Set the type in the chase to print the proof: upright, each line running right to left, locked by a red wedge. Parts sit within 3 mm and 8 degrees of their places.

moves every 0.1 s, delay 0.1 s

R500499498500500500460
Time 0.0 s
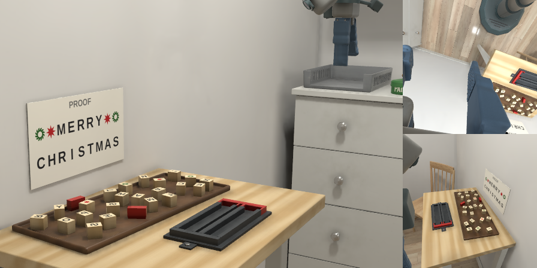C511 R581528603500600500455500411090e609391547

R498498498500498500460
R494498497500496500460
R485497493500489500464
R475496489500481499500
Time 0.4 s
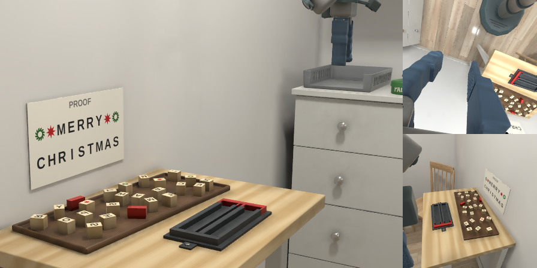C511 R579528602500600500459500409050e609391547

R462495485500473498500
R450494482500465498500
R443493480499460499500
R443493480498459498500
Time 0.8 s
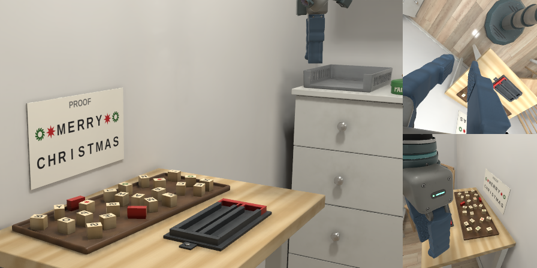C511 R562526596503600500502500400030e601392544

R444493482498459498500
R443493482498459499500
R442493483498459499500
R442493483497459498500
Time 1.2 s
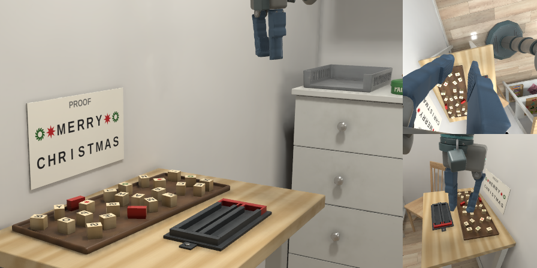C511 R537523588506600500559497420030e589395541

R441493484497460498500
R440493485497460499500
R445493486497462499500
R452494488497467499500
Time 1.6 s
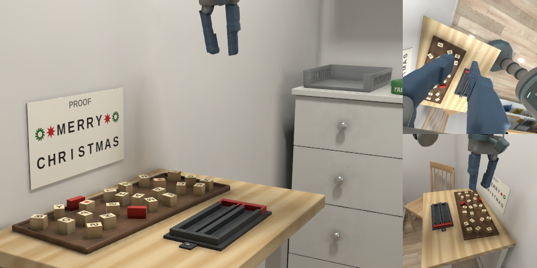C511 R512521582509600500594491468030e575403539

R464495491498476500500
R476496494498484500500
R488497497499491500500
hold
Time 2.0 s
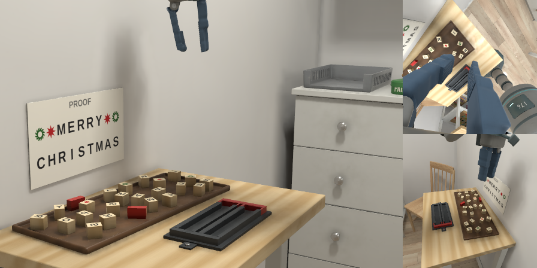C511 R498519578511599500599489500030e566411537

hold
R502499500500501501500
hold
R501499499
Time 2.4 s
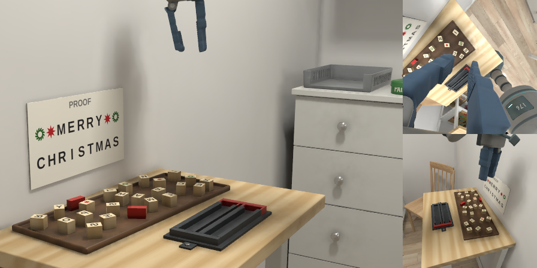C511 R497519578511599500599489501030e565411537

R501501499
R501506499e498510501
R501511499e498516501
R501516499e498521501
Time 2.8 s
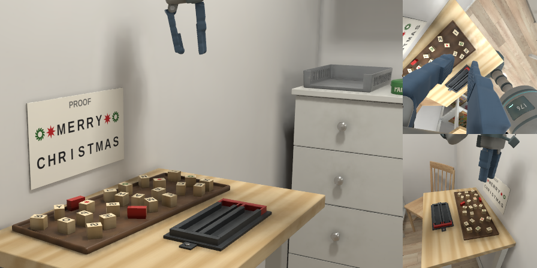C511 R497522578510599500599490501030e565412538

R501519499e498523501
R501523499e497526502
R501524500e497526502
R501523500e497525502
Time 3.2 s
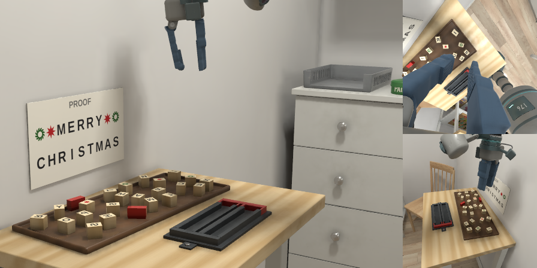C511 R497530578510599500599490501030e565421538

R502521499e498524501
R501520499e498524501
R501518499e498524501
R501519499e498524501
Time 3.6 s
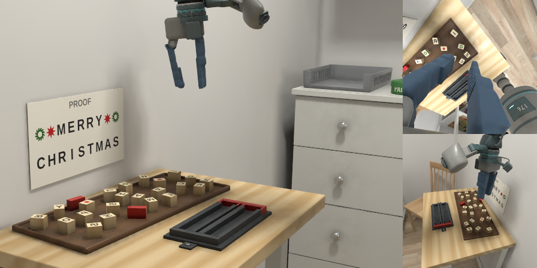C511 R497539578510599500599490501030e565430538

R501520499e498525501
R501521500e497525501
R501520500e498524501
R501519500e498523501
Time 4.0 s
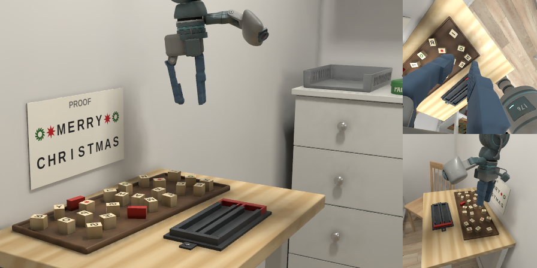C511 R497550578510599500599490501030e564439538

R501518499e498523501
R501519499e498523501
R501519499e498523501
R501519499e498524501
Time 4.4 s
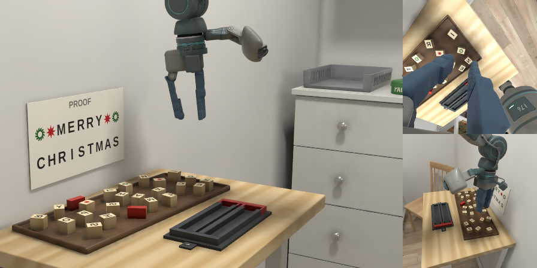C511 R497557578510599500599490501030e565448538

R501519499e498524501
R501520499e498524501
R501520500e498524501
R501520500e498525501
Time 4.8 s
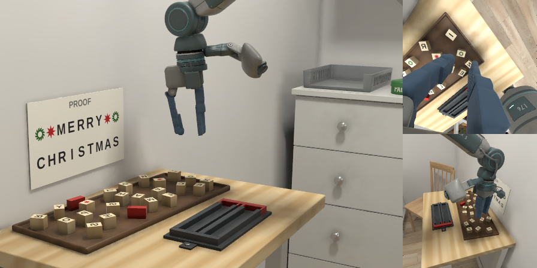C511 R497567578510599500599490501030e565457538

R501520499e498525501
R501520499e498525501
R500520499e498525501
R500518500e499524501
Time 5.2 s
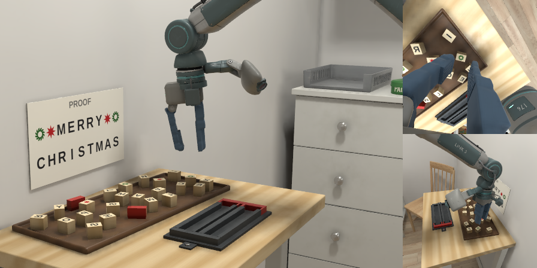C511 R497576578510599500599490501030e565466538

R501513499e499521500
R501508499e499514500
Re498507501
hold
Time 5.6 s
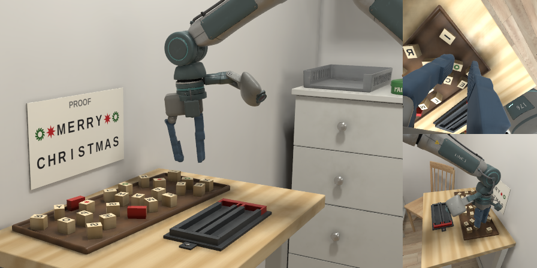C511 R497582578510599500599490501030e565474537

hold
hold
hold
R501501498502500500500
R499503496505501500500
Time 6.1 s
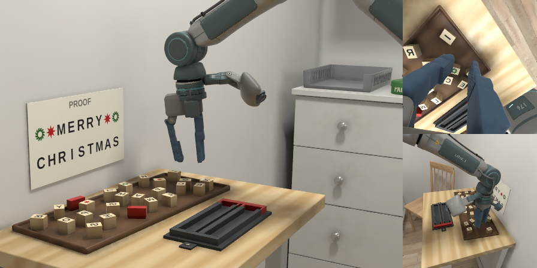C511 R497582578510599500599490501030e565474537

R497507492510503500500
R495509489513504500500
R495508489512504500500
R497505493509503500500
